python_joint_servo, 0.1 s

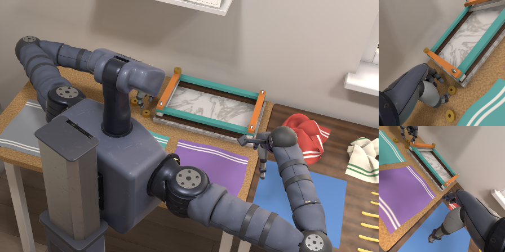R joints 92 83 -78 133 -86 63 -170, 405 -245 932, 0 0 -100, 74 67 0, 96, tips 15 -12 123, 21 106 124, 4 106 125, -13 107 122, -28 104 102. L joints 78 72 -83 138 48 -77 73, 438 246 843, 0 0 -100, -100 -5 0, 17, tips 15 -24 123, 16 -68 124, 6 -44 73, -10 -40 65, -21 -39 59. Torso joints 565. Base. Camera -675 -733 2144, 59 42 -69, 63 -77 8
right.servo_j([1.604, 1.446, -1.365, 2.321, -1.510, 1.105, -2.966])
right.gripper.move(0.096)
right.move_thumb(0.015, -0.012, 0.123)
right.move_index(0.021, 0.106, 0.124)
right.move_middle(0.004, 0.106, 0.125)
right.move_ring(-0.013, 0.107, 0.122)
right.move_little(-0.028, 0.104, 0.102)
left.servo_j([1.359, 1.251, -1.452, 2.415, 0.845, -1.351, 1.279])
left.gripper.move(0.017)
left.move_thumb(0.015, -0.024, 0.123)
left.move_index(0.016, -0.068, 0.124)
left.move_middle(0.006, -0.044, 0.073)
left.move_ring(-0.010, -0.040, 0.065)
left.move_little(-0.021, -0.039, 0.059)
torso.move(0.565)
base.move(0.000, 0.000, 0.000)

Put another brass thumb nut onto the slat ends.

right.servo_j([1.608, 1.445, -1.362, 2.319, -1.505, 1.110, -2.966])
left.servo_j([1.388, 1.251, -1.535, 2.414, 0.804, -1.317, 1.309])
left.gripper.move(0.019)
left.move_thumb(0.015, -0.020, 0.124)
left.move_index(0.016, -0.073, 0.125)
left.move_middle(0.006, -0.044, 0.074)
left.move_ring(-0.010, -0.040, 0.066)
left.move_little(-0.021, -0.040, 0.059)
torso.move(0.563)
